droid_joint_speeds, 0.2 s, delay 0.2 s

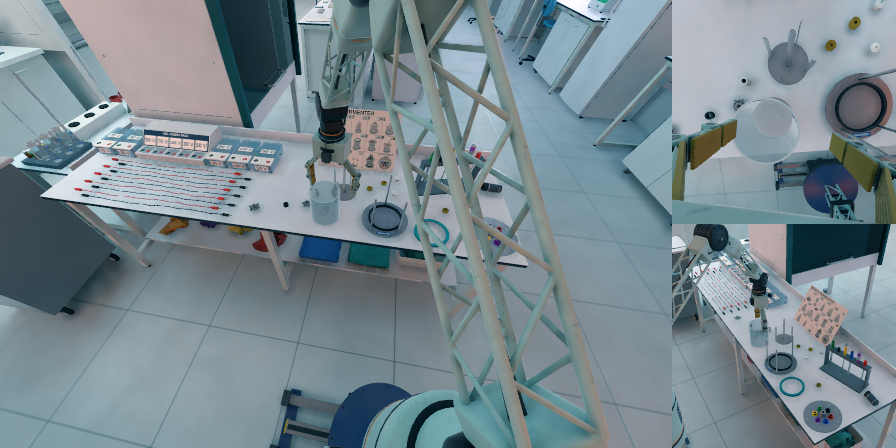R joints -26 50 92 0 38 38, 795 371 173, 0 0 -100, -21 -98 0, 167. Torso joints 242. Base. Camera 55 223 866, 62 11 -78, 18 -98 0

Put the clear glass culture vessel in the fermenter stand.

[-0.07, 0.13, -0.08, 0.00, -0.05, 0.07, 0.05, 0.000, 0.000, 0.000, 0.00]
